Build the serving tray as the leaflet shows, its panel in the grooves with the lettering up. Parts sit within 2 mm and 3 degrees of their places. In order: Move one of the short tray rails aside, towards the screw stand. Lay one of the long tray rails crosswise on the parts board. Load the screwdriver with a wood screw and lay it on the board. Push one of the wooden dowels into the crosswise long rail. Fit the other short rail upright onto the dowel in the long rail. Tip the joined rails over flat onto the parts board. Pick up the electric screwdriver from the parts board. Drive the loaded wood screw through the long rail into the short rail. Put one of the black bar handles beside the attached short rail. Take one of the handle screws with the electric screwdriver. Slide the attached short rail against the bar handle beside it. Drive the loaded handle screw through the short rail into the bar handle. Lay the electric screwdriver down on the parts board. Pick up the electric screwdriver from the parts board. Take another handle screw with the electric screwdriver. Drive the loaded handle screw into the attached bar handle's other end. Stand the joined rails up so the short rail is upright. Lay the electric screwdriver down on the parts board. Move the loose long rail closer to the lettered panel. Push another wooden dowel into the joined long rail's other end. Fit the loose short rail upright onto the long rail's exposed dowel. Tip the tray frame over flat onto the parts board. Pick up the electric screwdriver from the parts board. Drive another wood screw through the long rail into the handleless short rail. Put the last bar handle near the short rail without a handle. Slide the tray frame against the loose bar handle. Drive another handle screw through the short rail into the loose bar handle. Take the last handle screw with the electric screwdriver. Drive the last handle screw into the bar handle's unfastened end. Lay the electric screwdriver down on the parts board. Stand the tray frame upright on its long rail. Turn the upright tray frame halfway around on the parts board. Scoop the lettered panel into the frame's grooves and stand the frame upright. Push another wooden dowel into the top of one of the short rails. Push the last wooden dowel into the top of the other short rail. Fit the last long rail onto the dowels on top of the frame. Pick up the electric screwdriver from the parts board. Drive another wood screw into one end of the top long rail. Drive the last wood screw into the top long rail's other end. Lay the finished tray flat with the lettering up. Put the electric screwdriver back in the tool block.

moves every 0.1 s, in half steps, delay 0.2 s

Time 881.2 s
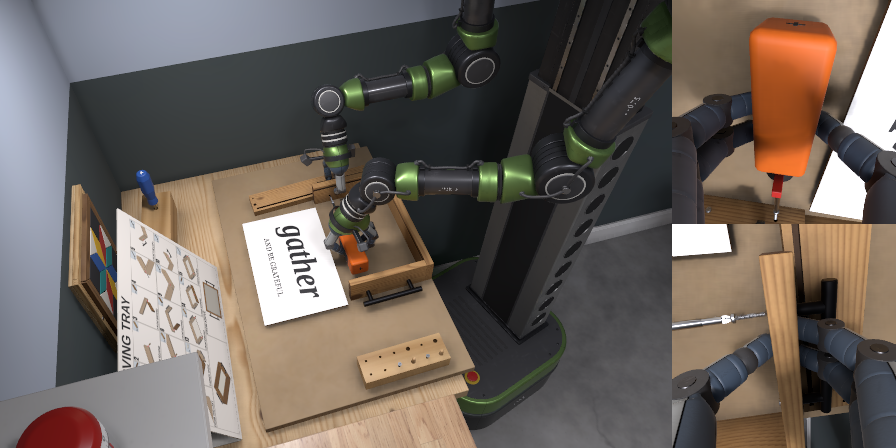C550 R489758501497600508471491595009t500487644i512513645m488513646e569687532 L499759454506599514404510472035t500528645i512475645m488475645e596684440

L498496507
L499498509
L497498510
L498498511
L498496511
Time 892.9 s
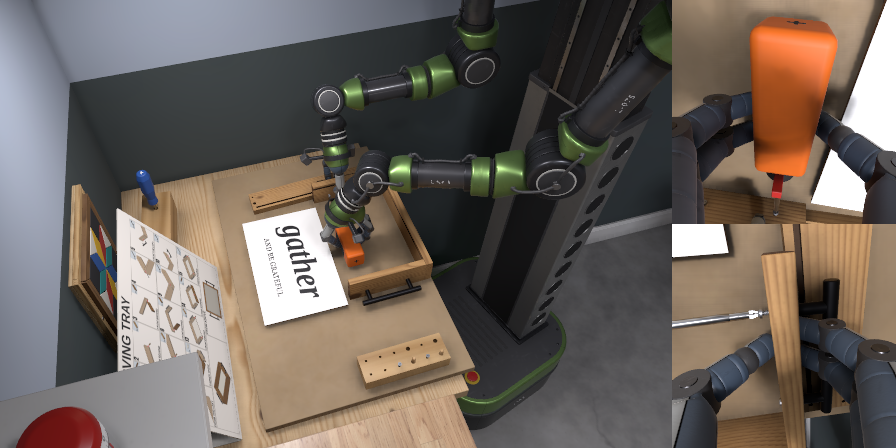C550 R489758502497600508472491595009t500487644i512513646m488513646e569687532 L497760460507599514404510472035t500528645i512475645m488475645e593683442

hold
hold
hold
hold
hold
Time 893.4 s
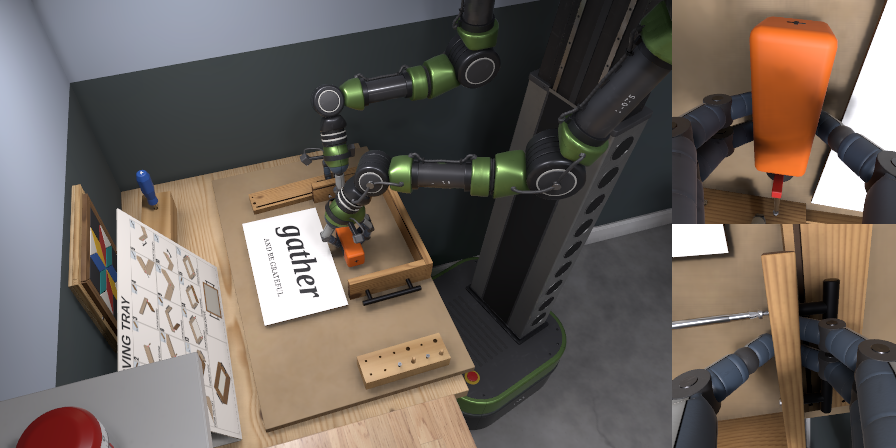C550 R489758502497600508472491595009t500487644i512513646m488513646e569687532 L497760460507599514404510472035t500528645i512475645m488475645e593683442

hold
hold
hold
hold
hold
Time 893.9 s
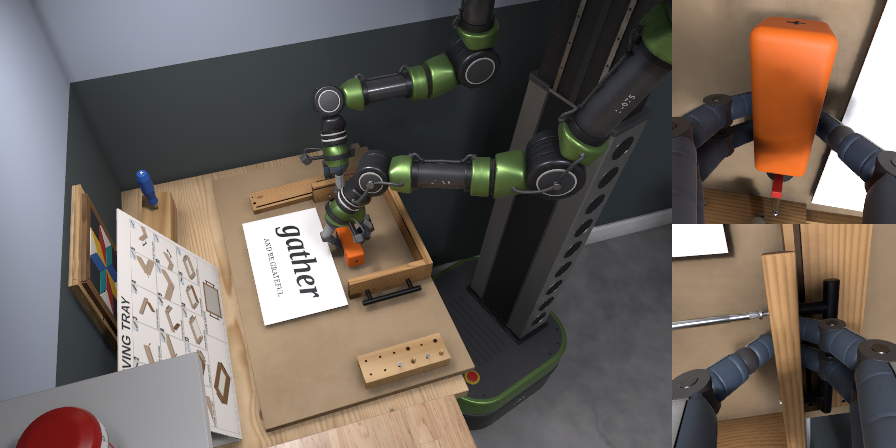C550 R489758502497600508472491595009t500487644i512513646m488513646e569687532 L497760460507599514404510472035t500528645i512475645m488475645e593684442

hold
hold
hold
hold
hold
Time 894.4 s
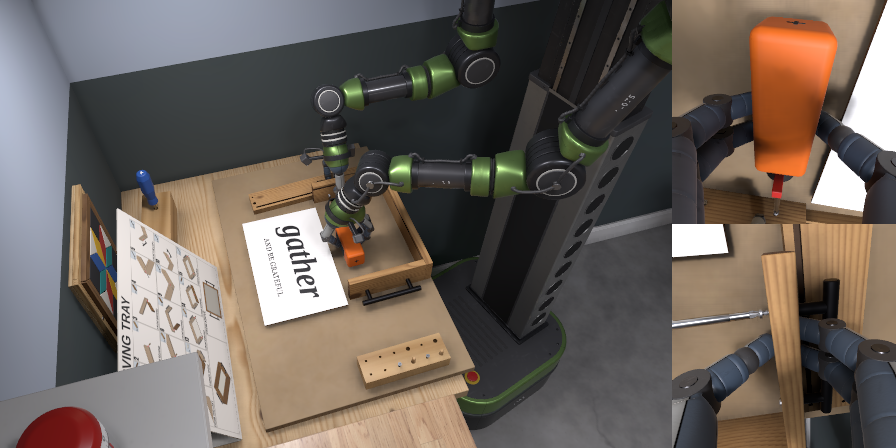C550 R489758502497600508472491595009t500487644i512514646m488513646e569687532 L497760460507599514404510472035t500528645i512475645m488475645e593683442

hold
hold
hold
hold
hold
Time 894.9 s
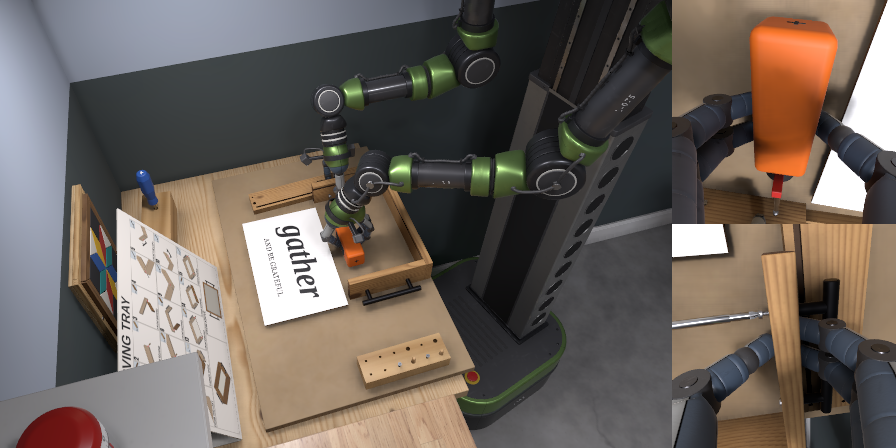C550 R489758502497600508472491595009t500487644i512514646m488513646e569687532 L497760460507599514404510472035t500528645i512475645m488475645e593683442

hold
hold
hold
hold
hold
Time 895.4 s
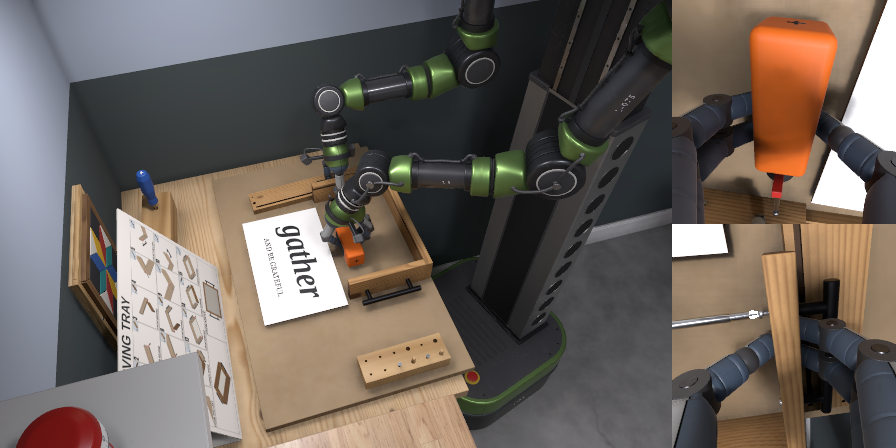C550 R489758502497600508472491595009t500487644i512514646m488513646e569687532 L497760460507599514404510472035t500528645i512475645m488475645e593683442

hold
L499496504
L500496500
L499496498
L497498499
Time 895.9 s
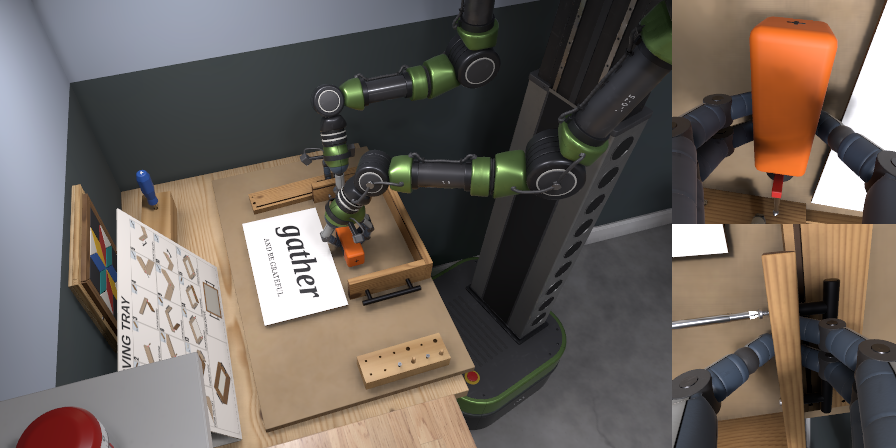C550 R489758502497600508472491595009t500487644i512514646m488513646e569687532 L497759460507599514404510472035t500528645i512475645m488475645e593684442

L497498499
hold
L500496500
hold
hold
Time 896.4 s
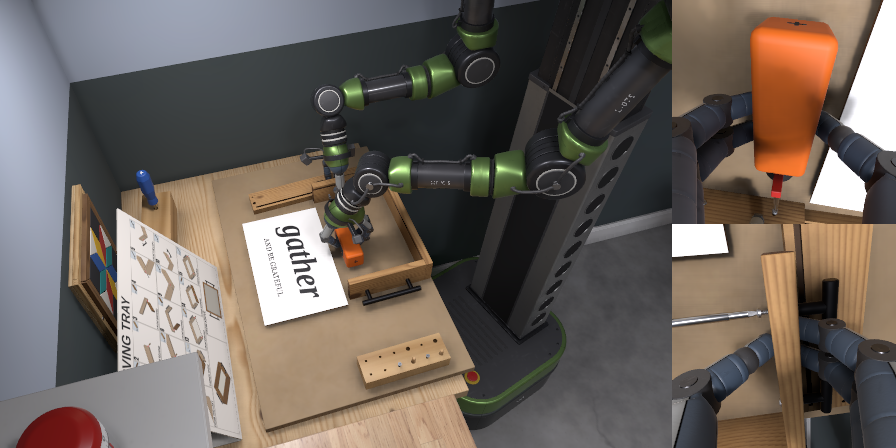C550 R489758502497600508472491595009t500487644i512513646m488513646e569687532 L496760459507599514404510473035t500528645i512475645m488475645e592683442

L501496502
L499498504
L500498506
hold
L498496507
L498496507
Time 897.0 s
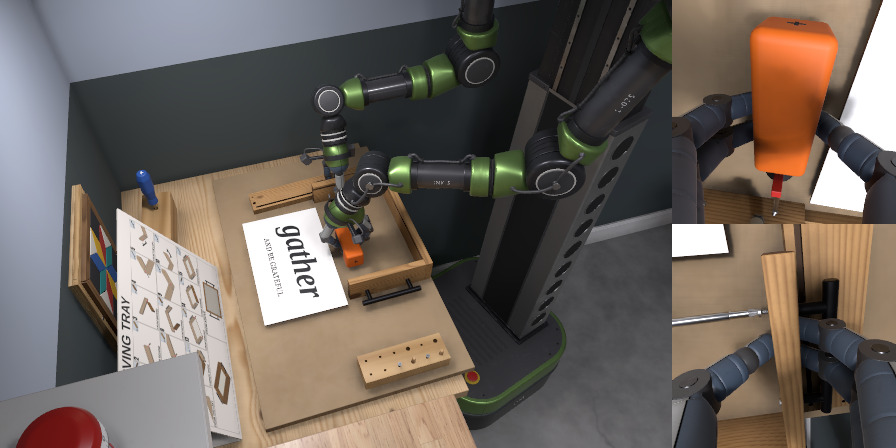C550 R489758502497600508472491595009t500487644i512513646m488513646e569687532 L496760459507599514404510473035t500528645i512475645m488475645e592683442

hold
L499496509
hold
hold
hold
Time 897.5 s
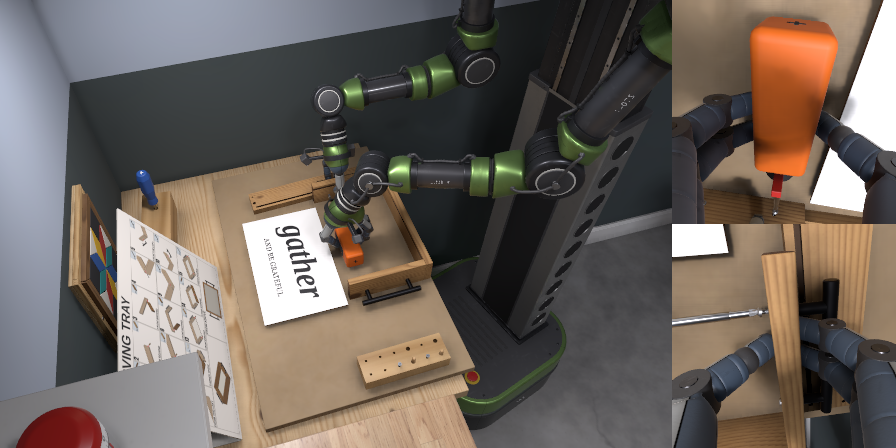C550 R489758502497600508472491595009t500487644i512514646m488513646e569687532 L496760459507599514404510473035t500528645i512475645m488475645e592683442

hold
hold
hold
L497496510
Rt500528485i500469482m500467479
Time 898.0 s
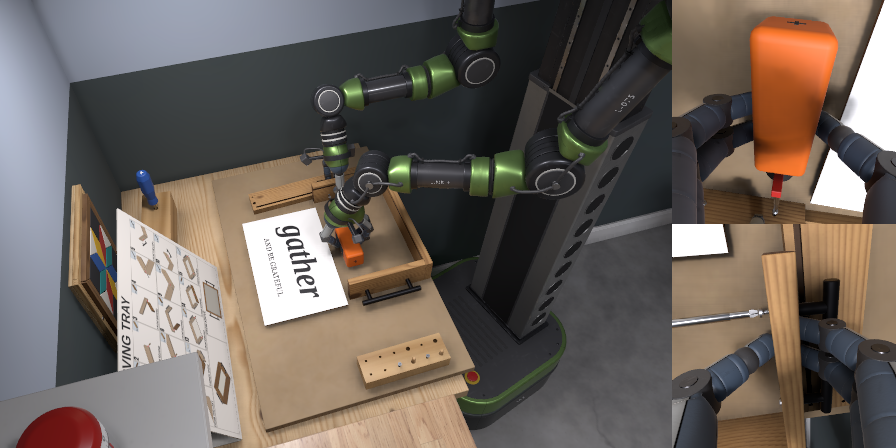C550 R489758502497600508472491595009t500487644i512514646m488513646e569687532 L496760459507599513404510473035t500528645i512475645m488475645e592683442

L498496507
hold
L497496510
L497496510
hold
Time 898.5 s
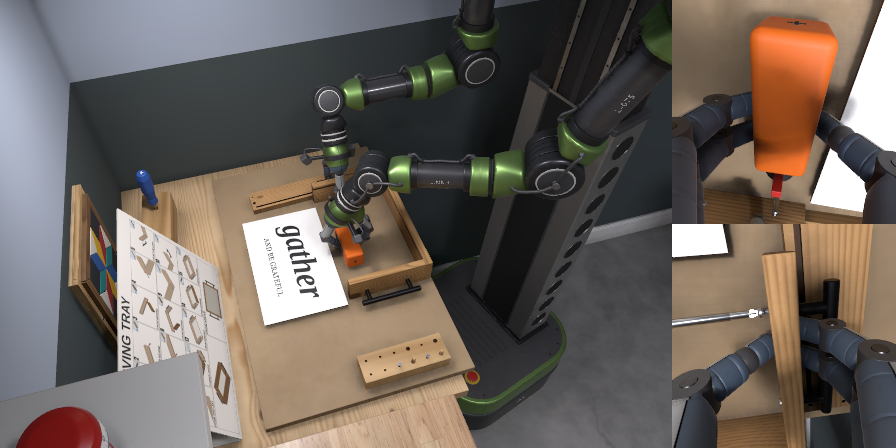C550 R489758502497600508472491595009t500487644i512514646m488513645e569687532 L496760460507599513404510473035t500528645i512475645m488475645e592683442

L498496507
hold
hold
L497496510
hold
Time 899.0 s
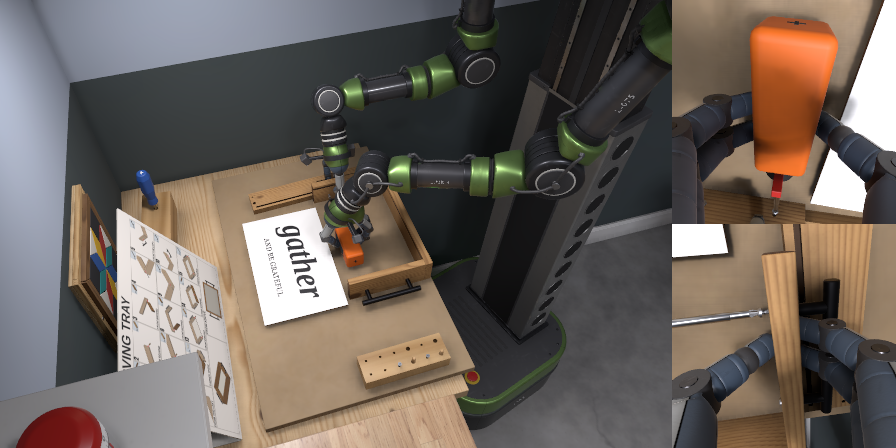C550 R489758502497600508472491595009t500487644i512514646m488513645e569687532 L496760460507599514404510473035t500528645i512475645m488475645e592683442

hold
L498494507
hold
L499496509
hold
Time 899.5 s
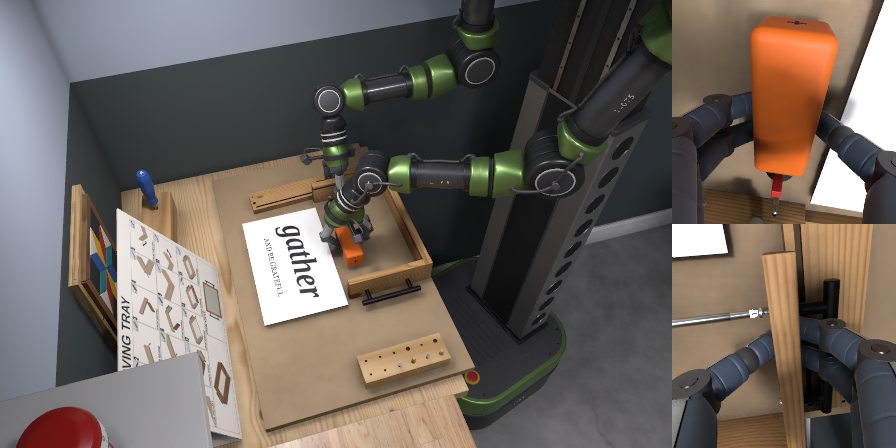C550 R489758502497600508472491595009t500487644i512514646m488513645e569687532 L496760460507599514404510473035t500528645i512475645m488475645e592683442

hold
L496496508
hold
hold
hold
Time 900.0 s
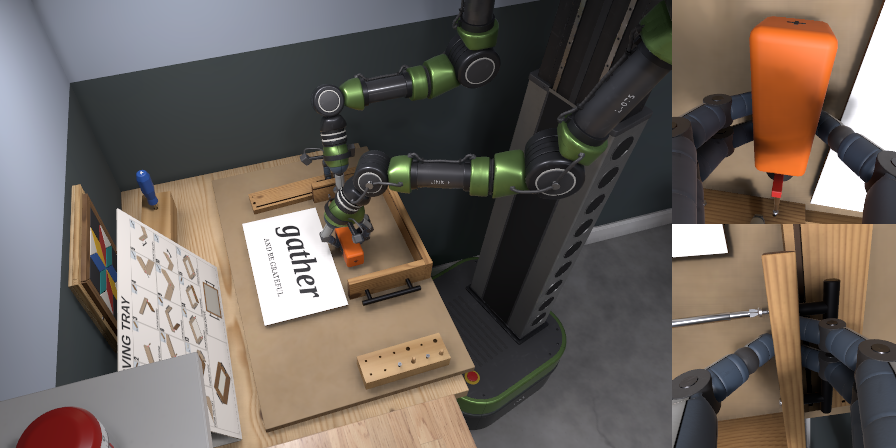C550 R489758502497600508472491595009t500487644i512514646m488513645e569687532 L496760460507599513404510473035t500528645i512475645m488475645e592683442

hold
hold
hold
hold
hold
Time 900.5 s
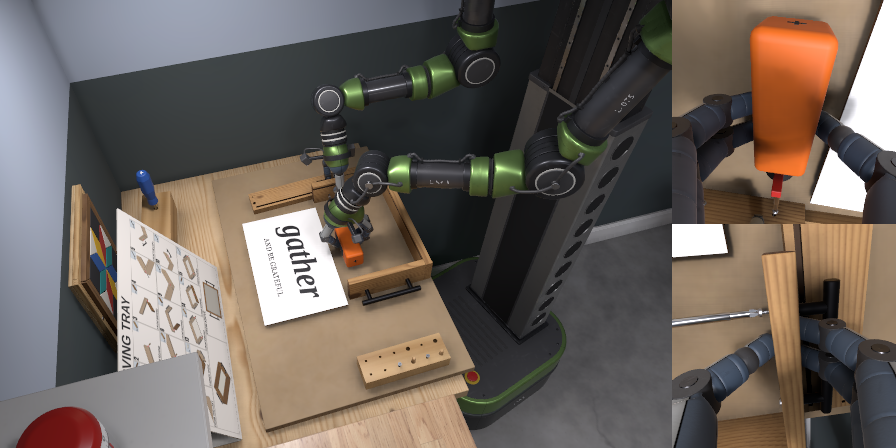C550 R489758502497600508472491595009t500487644i512514646m488513645e569687532 L496760460507599513404510473035t500528645i512475645m488475645e592683442

hold
hold
hold
hold
hold
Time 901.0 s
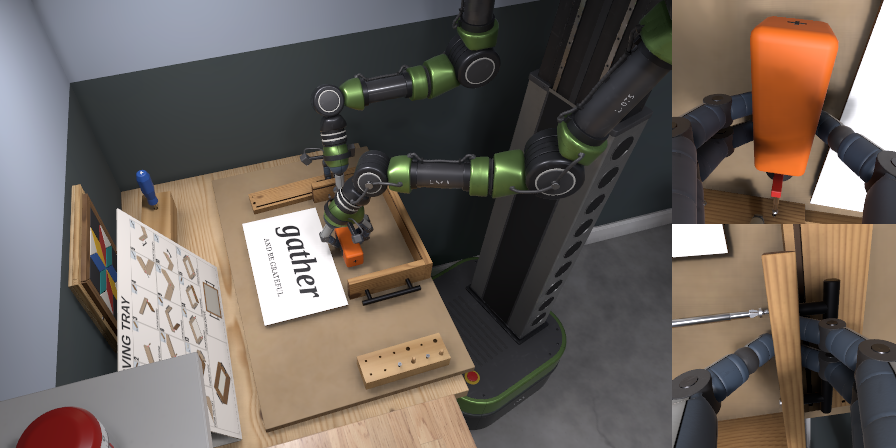C550 R489758502497600508472491595009t500487644i512514646m488513645e569687532 L496760460507599513404510473035t500528645i512475645m488475645e592683442

hold
L499496509
hold
hold
L498496505
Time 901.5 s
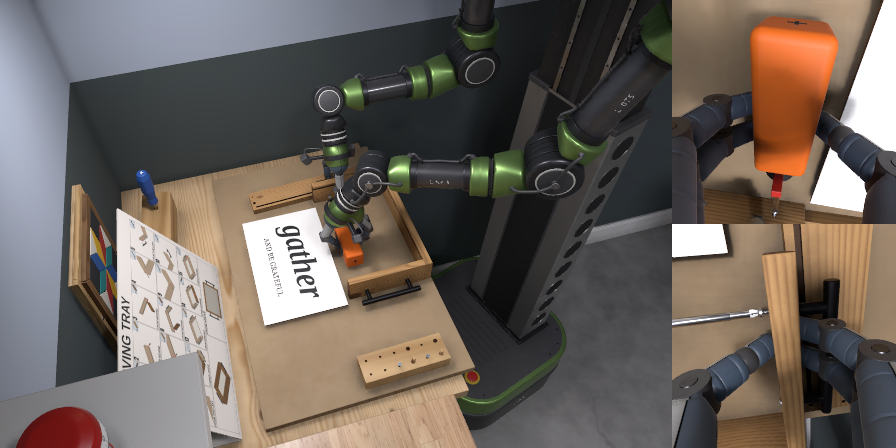C550 R489758502497600508472491595009t500487644i512514646m488513645e569687532 L496760460507599513404510473035t500528645i512475645m488475645e592683442

L501496502
L502496499
L504496501
L507496502
L508496504
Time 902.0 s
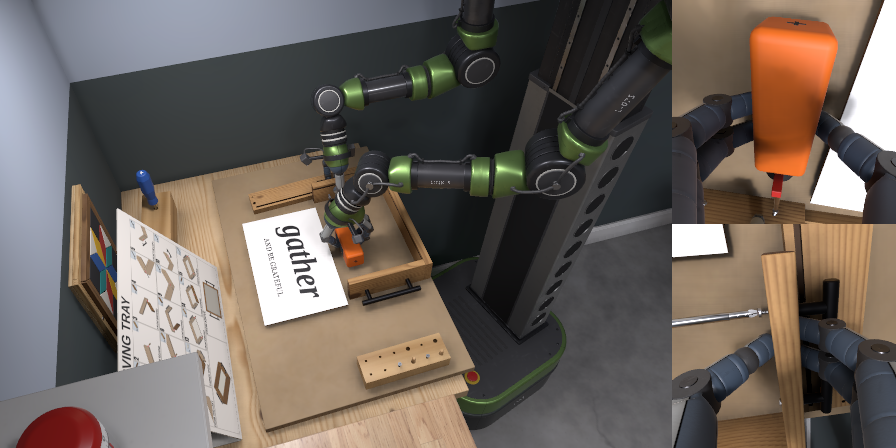C550 R489758502497600508472491595009t500487644i512513645m488513645e569687532 L496760459506599514404510473035t500528645i512475645m488475645e593684442

L508498504
L505498502
hold
hold
hold
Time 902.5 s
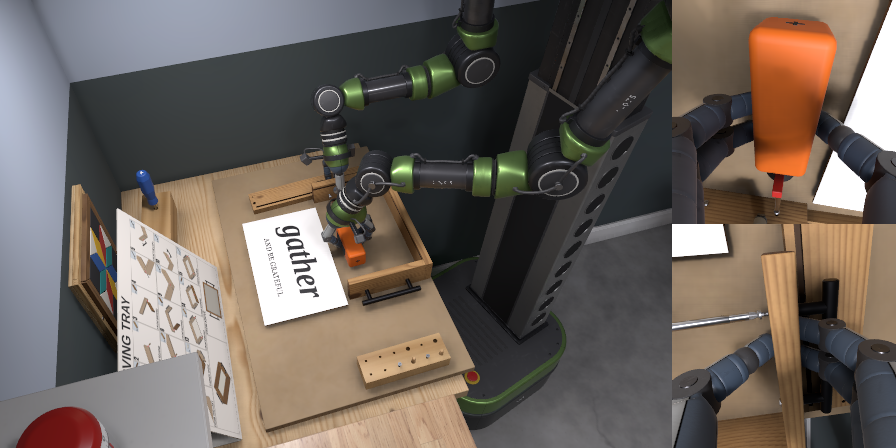C550 R489758502497600508472491595009t500487644i512513645m488513645e569687532 L497760460506599514404510472035t500528645i512475645m488475645e594684442

L501498504
L500498506
hold
L500496506
L500496506
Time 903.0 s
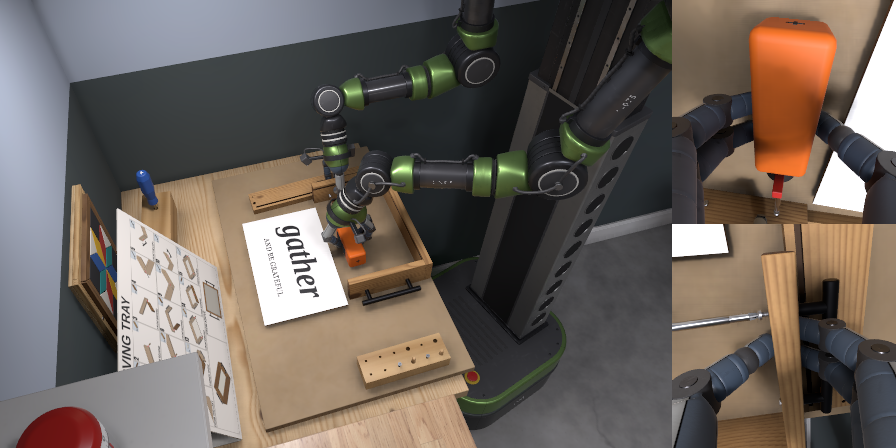C550 R489758502497600508472491595009t500487644i512513645m488513645e569687532 L497760460506599514405510472035t500528645i512475645m488475645e594684442

L499496509
hold
hold
hold
hold
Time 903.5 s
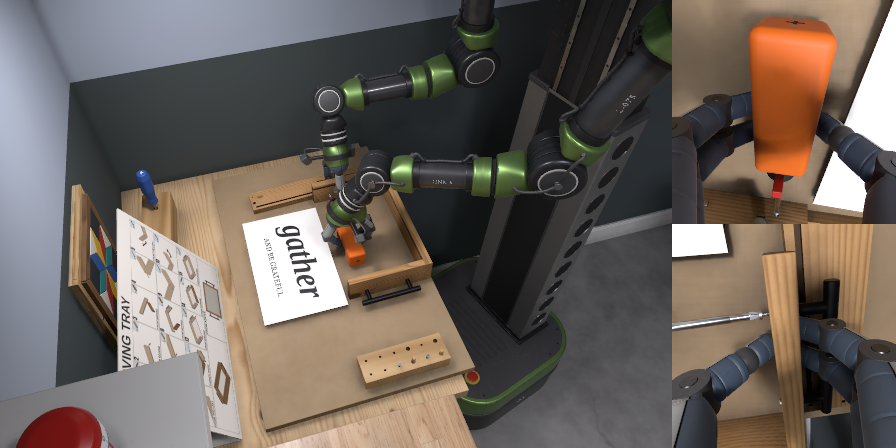C550 R489758502497600508472491595009t500487644i512514646m488513645e569687532 L497760460506599514405510472035t500528645i512475645m488475645e593684442

R505504496
hold
R505506496
L499496509
hold
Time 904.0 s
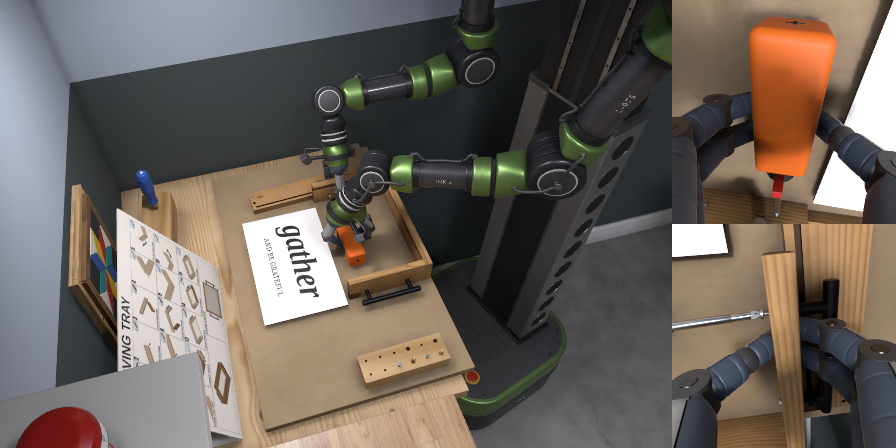C550 R489758502497600508472491595009t500487644i512514645m488513645e569687532 L497760460506599514405510472035t500528645i512475645m488475645e593684442

hold
hold
hold
hold
hold
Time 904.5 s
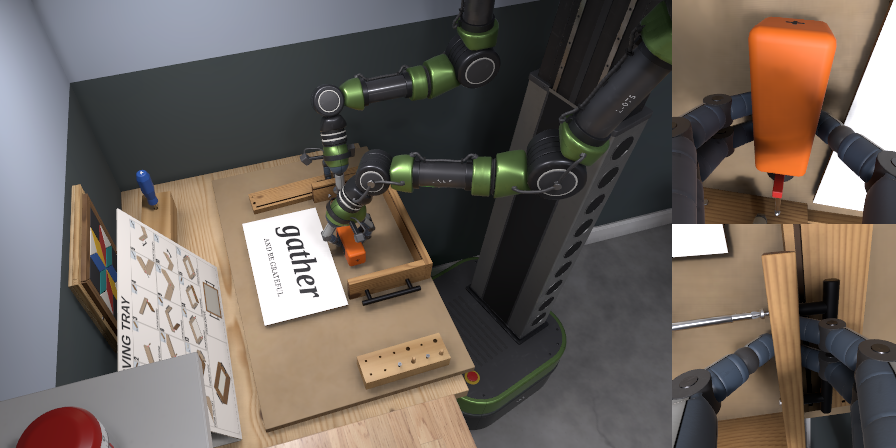C550 R489758502497600508472491595009t500487644i512514645m488513645e569687532 L497760460506599514405510472035t500528645i512475645m488475645e593684442

hold
hold
L499498509
hold
hold
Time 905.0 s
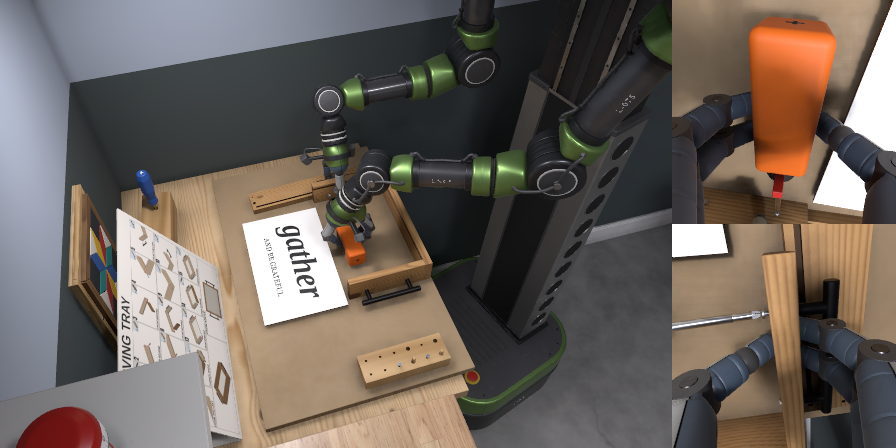C550 R489758502497600508472491595009t500487644i512514645m488513645e569687532 L497760460506599514405510472035t500528645i512475645m488475645e593684442

hold
hold
hold
hold
hold
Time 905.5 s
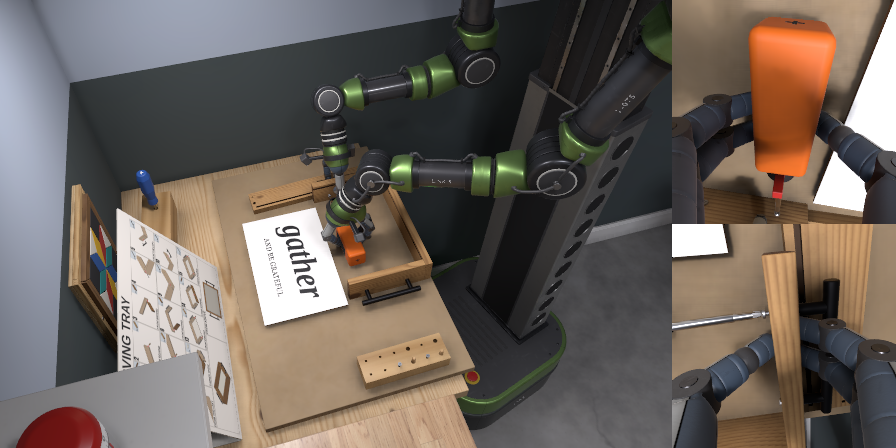C550 R489758502497600508472491595009t500487644i512514645m488513645e569687532 L497760460506599514405510472035t500528645i512475645m488475645e593684442

hold
L499496509
hold
hold
hold
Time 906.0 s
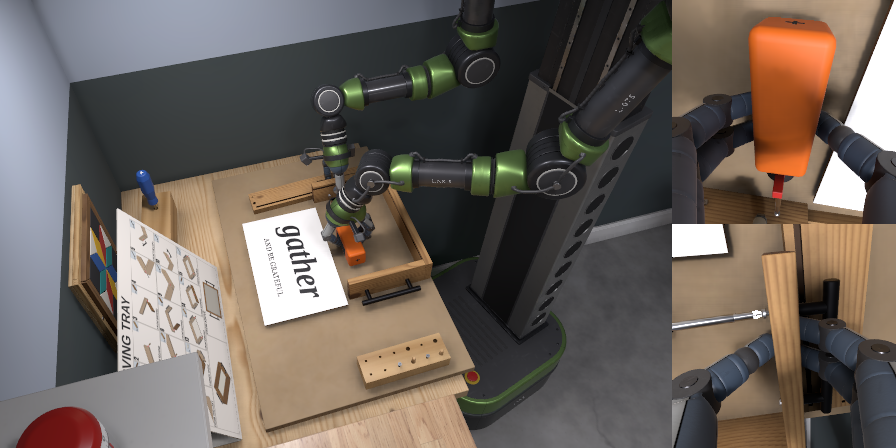C550 R489758502497600508472491595009t500487644i512514645m488513645e569687532 L497760461506599514405510472035t500528645i512475645m488475645e593684442

hold
hold
hold
hold
L499496509
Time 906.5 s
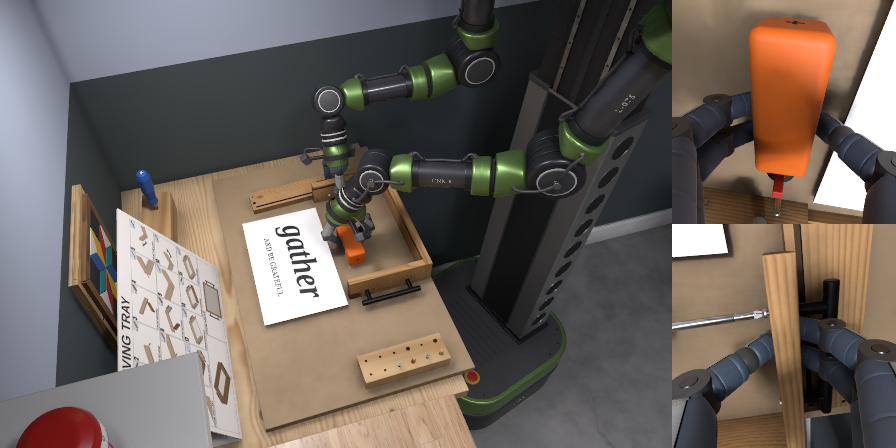C550 R489758502497600508472491595009t500487644i512514645m488513645e569687532 L497760461506599514405510472035t500528645i512475645m488475645e593684442

hold
hold
hold
hold
hold
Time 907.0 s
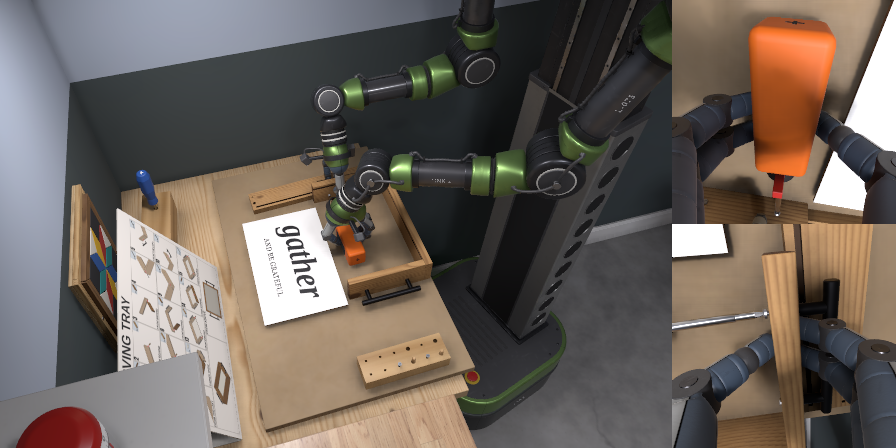C550 R489758502497600508472491595009t500487644i512514645m488513645e569687532 L497760461506599514405510472035t500528645i512475645m488475645e593684442

hold
hold
hold
hold
hold
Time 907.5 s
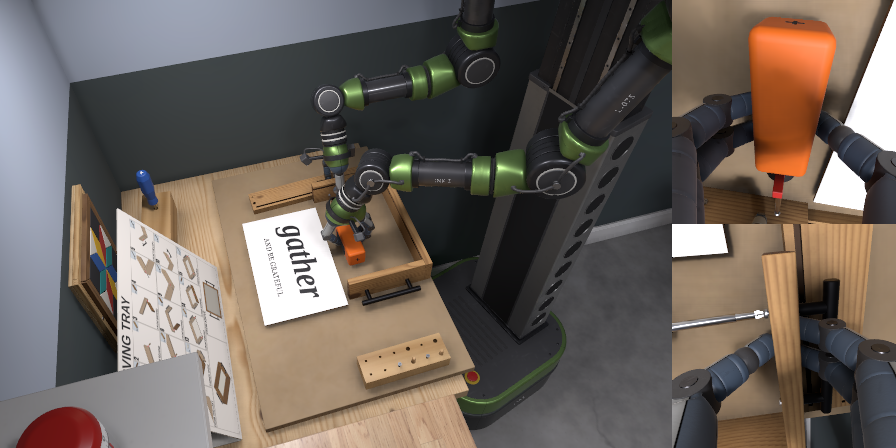C550 R489758502497600508472491595009t500487644i512514645m488513645e569687532 L497760461506599514405510472035t500528645i512475645m488475645e593684442

hold
hold
hold
L499496509
hold
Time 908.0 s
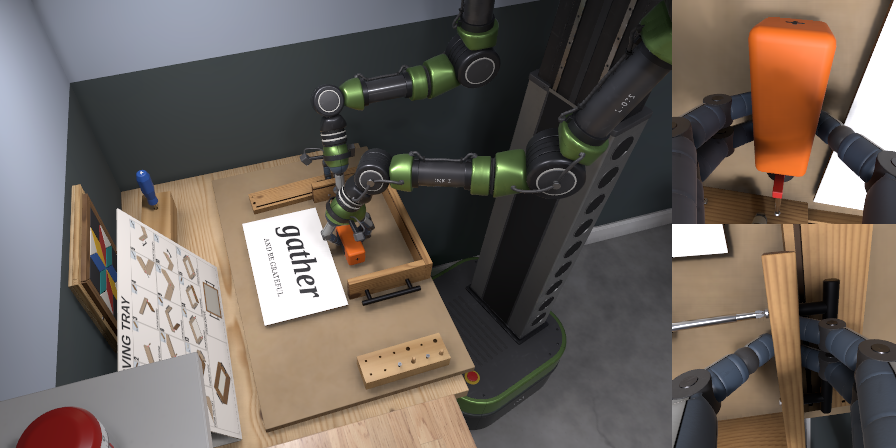C550 R489758502497600508472491595009t500487644i512514645m488513645e569687532 L497760461506599514405510472035t500528645i512475645m488475645e593684442

Ri500468481m500467480
L499496509
hold
L499498509
hold
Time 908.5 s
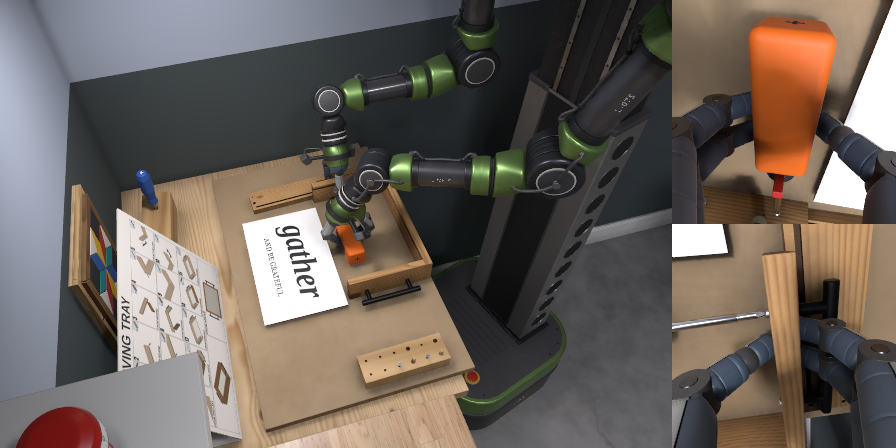C550 R489758502497600508472491595009t500487644i512514645m488513645e569687532 L497760461506599514405510472035t500528645i512475645m488475645e593683442

L500496511
hold
hold
hold
L497498510
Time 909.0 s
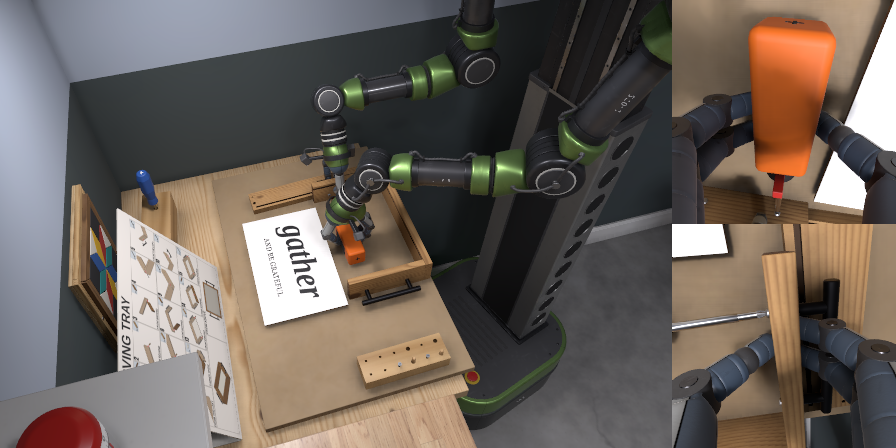C550 R489758502497600508472491595009t500487644i512514645m488513645e569687532 L497760461506599513405510472035t500528645i512475645m488475645e593683442

hold
hold
hold
hold
hold
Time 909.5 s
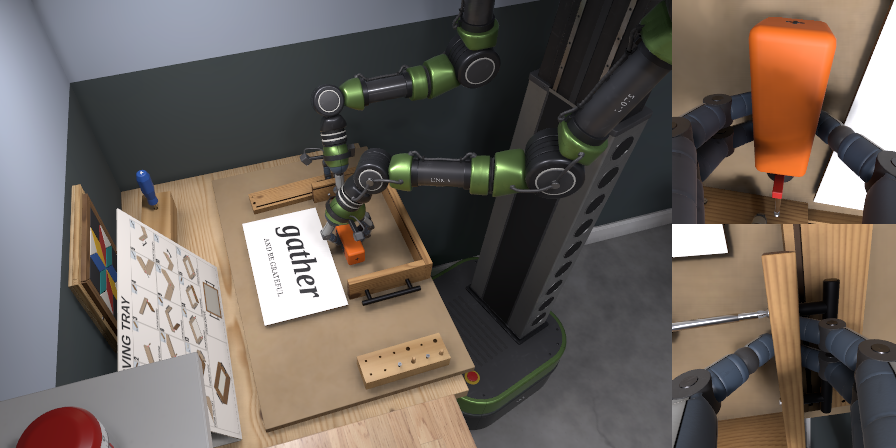C550 R489758502497600508472491595009t500487644i512514645m488513645e569687532 L497760461507599513405510472035t500528645i512475645m488475645e592683442

hold
hold
hold
L500496511
hold
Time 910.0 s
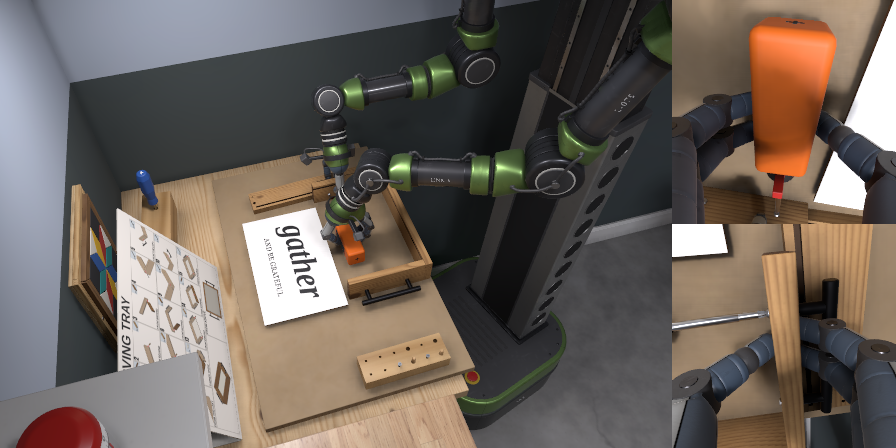C550 R489758502497600508472491595009t500487644i512514645m488513645e569687532 L497760461507599514405510472035t500528645i512475645m488475645e592683442

hold
hold
hold
hold
hold
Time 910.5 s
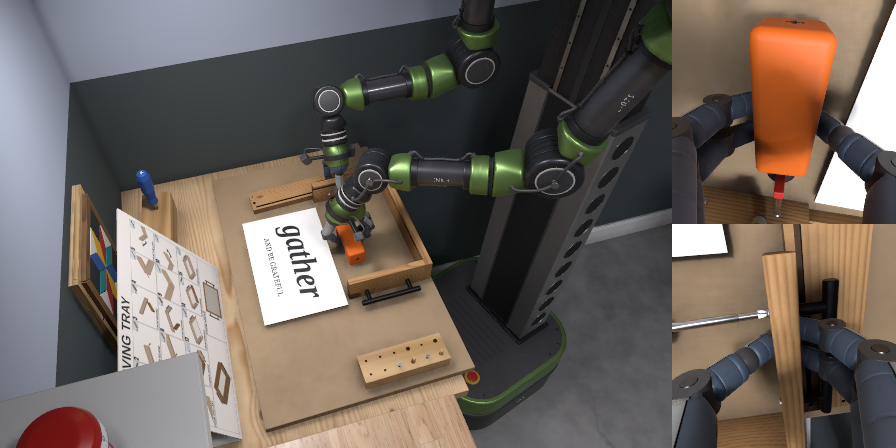C550 R489758502497600508472491595009t500487644i512514645m488513645e569687532 L497760462507599514405511472035t500528645i512475645m488476645e592683442

hold
hold
hold
hold
R507502495 L501496497
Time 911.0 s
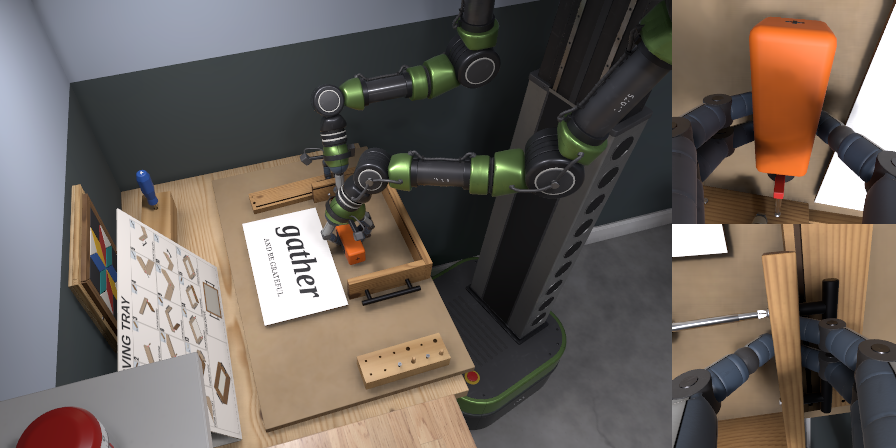C550 R489758502497600508472491595009t500487644i512514645m488513645e569687532 L497760462507599514405511472035t500528645i512475645m488476645e592683442

R506500494 L505494483
L510490469
L516486456
R505500496 L519472451
Rt500522490i500475487m500475487 L517454453
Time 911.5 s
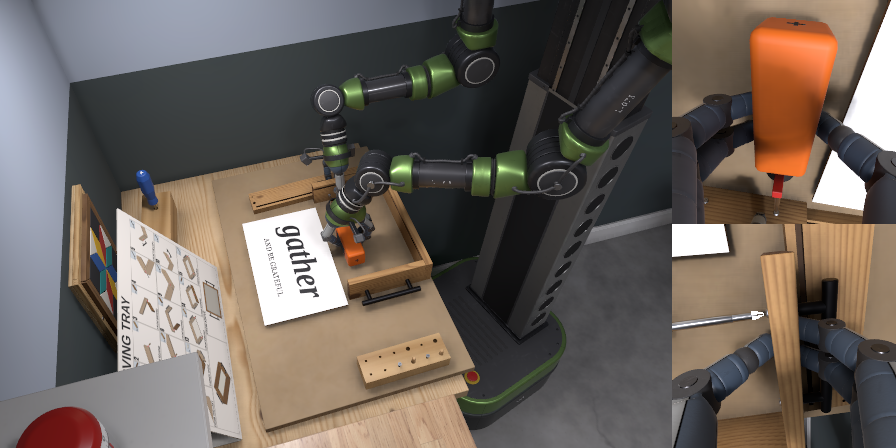C550 R489758502497600508472492596009t500487644i512513645m488513645e569687532 L498759458507599514404510472035t500528645i512475645m488475645e595684441

Rt500508497i500491496m500491496 L512434468
Rt500499500i500501500m500501500 L508422482
Rt500498500i500502500m500502500 L504426494
Rt500497500i500502500m500502500 L504440499
Rt500496500i500503500m500503500 L503462501
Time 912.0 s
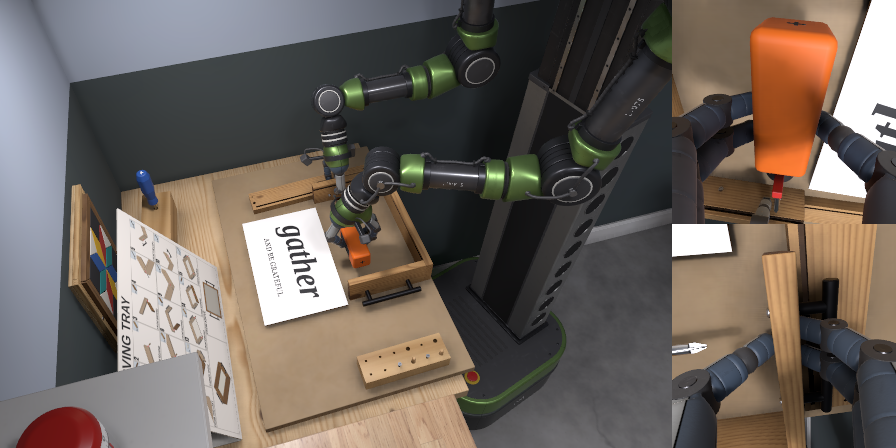C550 R489758501497600508472491595014t500485645i512516646m488516646e569687532 L500746452506599514404510472035t500528645i512475645m488475645e599685439

Rt500491500i500508500m500508500
Ri500508500m500508500
Ri500505500m500505500 L502496499
hold
Rt500499501
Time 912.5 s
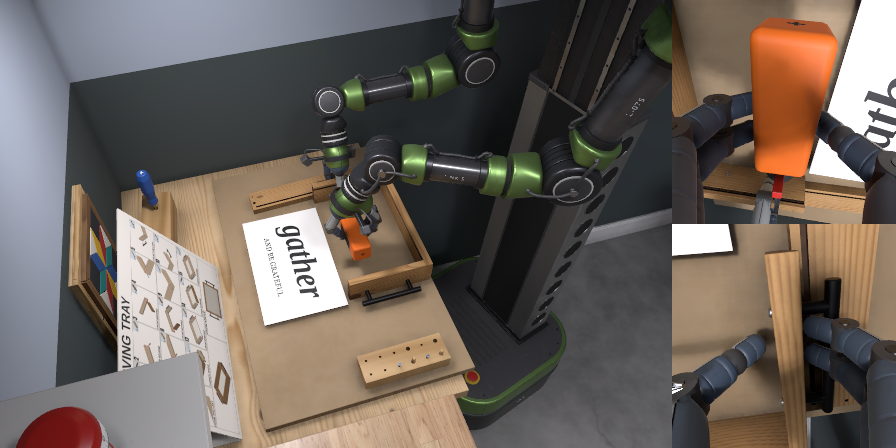C550 R489758501497600508471491595030t500476645i512524646m488524646e569687532 L500743452506599514404510472035t500528645i512475645m488475645e599685439

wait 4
R502500499
hold
hold
hold
R504482499 L491492493500498500500
R505462496 L480488486501494502500
R504440494 L477480476500488500500
R504430494 L484478472498484501500
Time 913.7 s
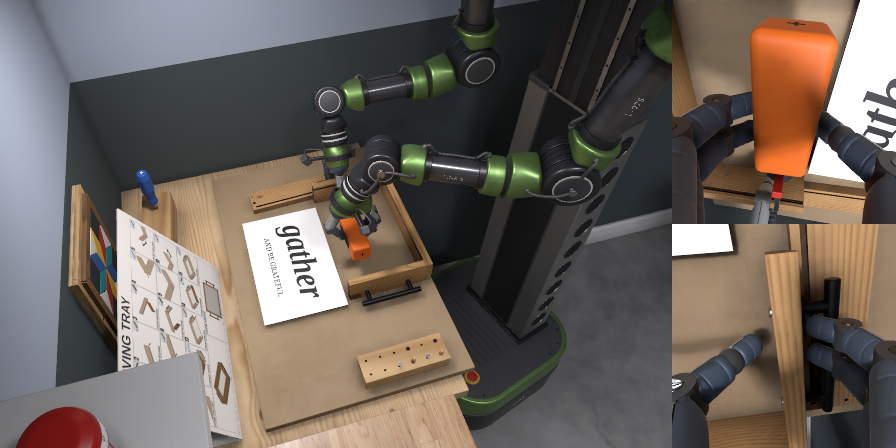C550 R489756501497600508471491595032t500475646i512524646m488524646e570687532 L498742451506599514405510472035t500528645i512475645m488475645e598685439

R504432494 L496478470498486501500
R505444496 L505482473
R506464498 L510488480
hold
hold
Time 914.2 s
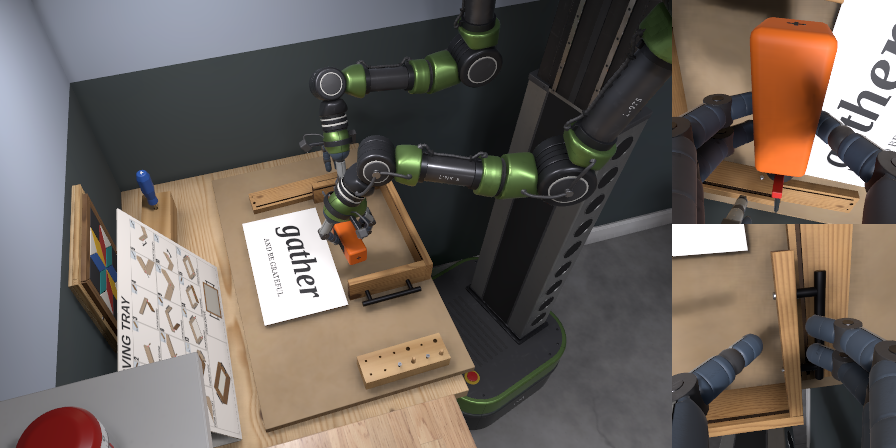C550 R490743500497600508471491595032t500475646i512524646m488524646e571687532 L497739445505599514407510464035t500528645i512475645m488475645e597685438

hold
hold
B499501496
B497505482
B494510464
B491515448
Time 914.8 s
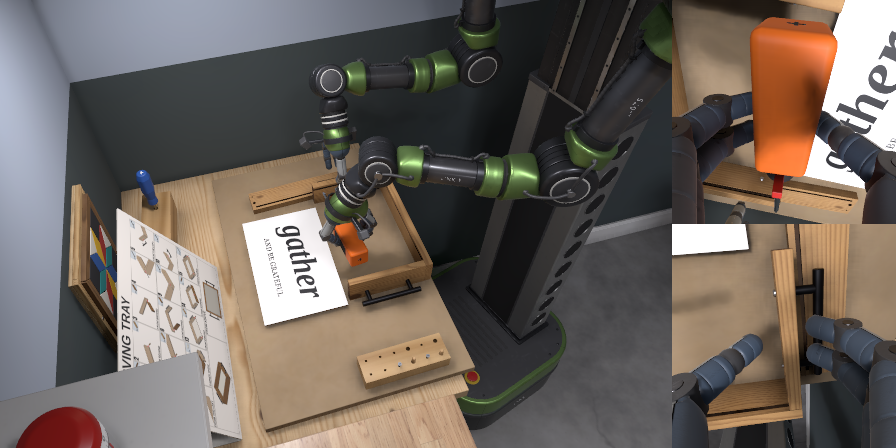C550 R490743501497600508472491596032t500475646i512524646m488524646e572687533 L497739446505599514407510465035t500528645i512475645m488475645e597685438

B489517439
R506498498500500500500 B489518437
R504498499 B490517442
B492514453
B495508469
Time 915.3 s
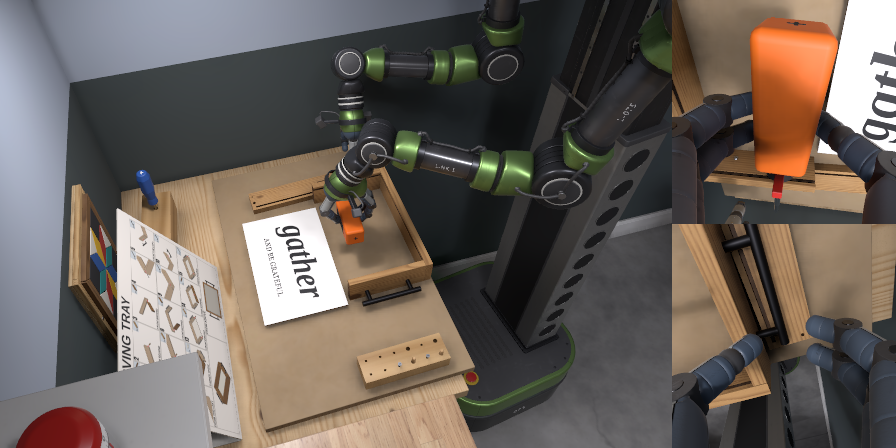C550 R504743520499600508493491599032t500475646i512524646m488524646e589687534 L499738465507599512401509486035t500528645i512475645m488475645e594685436

hold
hold
hold
hold
hold
